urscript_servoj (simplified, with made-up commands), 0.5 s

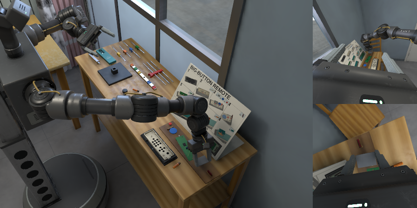R joints 95 42 -129 44 -72 5 14, 572 -658 59, -6 -39 -92, -99 15 0, 57. L joints 86 17 -54 136 -51 -37 -83, 403 -104 444, 33 -94 -7, -87 -28 -40, 110. Torso joints 695. Base. Camera 10 -1120 1133, 39 59 -71, 83 -56 0
right: servoj([1.6592, 0.7339, -2.2430, 0.7680, -1.2647, 0.0870, 0.2364])
right: rq_move(123)
left: servoj([1.5005, 0.2961, -0.9453, 2.3771, -0.8873, -0.6413, -1.4502])
left: rq_move(0)
set_torso([0.695])
set_base([0.000, 0.000, 0.0000])

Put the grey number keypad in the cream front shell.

right: servoj([1.8092, 0.9204, -2.1992, 1.3327, -1.2547, -0.1504, 0.1906])
right: rq_move(129)
set_base([0.000, 0.000, -0.0002])
